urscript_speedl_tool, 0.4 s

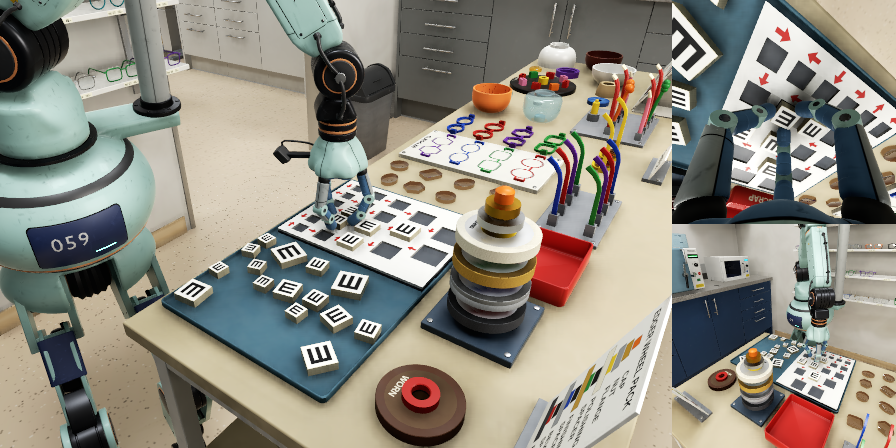R -4 456 762, -1 100 0, 56 0 83, 28, tips 0 -19 146, 20 12 146, -20 11 146. Base. Camera 485, -1 52 85, 100 2 0

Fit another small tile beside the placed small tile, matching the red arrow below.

speedl(in_tool([0.000, 0.000, -0.002, 0.00, 0.00, 0.00]), a=5)
rq_move(189)
set_thumb([0.000, -0.016, 0.000])
set_index([0.007, 0.004, 0.000])
set_middle([-0.008, 0.004, 0.000])
set_base([0.000, 0.000, 0.000])
